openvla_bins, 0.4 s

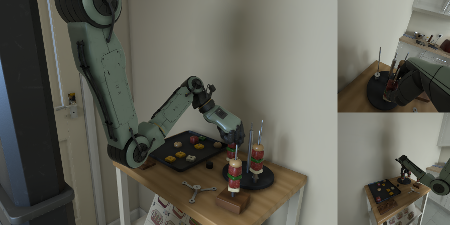R 243 111 1064, 26 81 53, 71 21 -67, 14, tips 20 33 148, 20 80 150, 8 54 76, -14 52 67. Base. Camera 584, -1 -95 -32

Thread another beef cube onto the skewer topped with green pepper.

128 128 128 128 128 128 37 127 117 130 126 139 130 128 128 128 128 128 128 128 128 128
